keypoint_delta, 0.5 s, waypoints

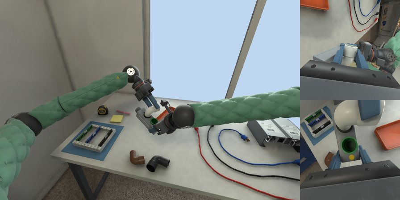R 25 433 489, -49 71 51, 69 -4 72, 50. L 24 352 544, 58 70 -42, 44 -70 -56, 36. Camera 572, 0 49 87, 100 0 0

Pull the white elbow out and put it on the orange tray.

R520499528506510473465500477 L538498513431508453448496447
